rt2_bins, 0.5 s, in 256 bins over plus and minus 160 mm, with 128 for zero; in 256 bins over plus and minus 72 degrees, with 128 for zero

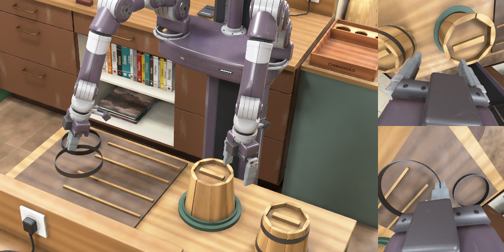R 540 -293 895, 15 -22 -96, -58 -81 10, 2. L 486 274 989, 2 -5 -100, -52 -86 3, 94. Base. Camera 1797 761 2149, -72 -36 -59, -47 88 3

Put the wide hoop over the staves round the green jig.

0 117 220 168 128 128 149 255 125 145 124 117 114 64 0 128 128 128
